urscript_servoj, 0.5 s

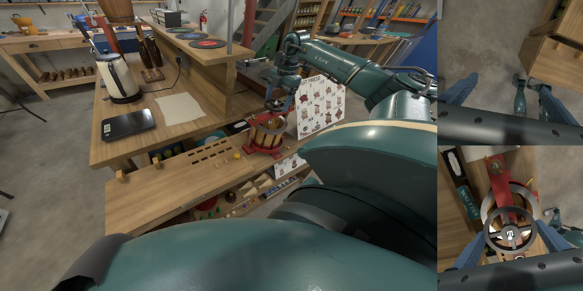R joints 79 83 -69 82 -92 100 -84, 404 -558 241, 0 1 -100, -99 12 0, 89. L joints 133 49 -116 80 -65 102 -152, 482 332 409, 0 0 -100, 0 -100 0, 110. Torso joints 368. Base. Head -35 46. Camera 95 -46 557, 56 -40 -72, -58 -82 0
servoj([1.3789, 1.4409, -1.2055, 1.4316, -1.6116, 1.7421, -1.4692]) # right
rq_move(49) # right
servoj([2.3178, 0.8533, -2.0255, 1.3965, -1.1305, 1.7850, -2.6605]) # left
rq_move(0) # left
set_torso([0.368])
set_base([0.000, 0.000, 0.0000])
set_head([-0.6143, 0.8079])

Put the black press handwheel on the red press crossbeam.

rq_move(10) # right
